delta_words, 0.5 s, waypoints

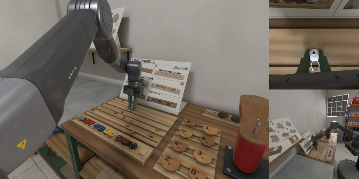R -19 360 685, -8 99 -11, 86 1 -51, 21. Base. Camera 381, 0 35 94, 100 1 0

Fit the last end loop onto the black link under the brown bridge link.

R right 3 up 39 near 25 tipaway 1 ccw 5 close 8 B500500500
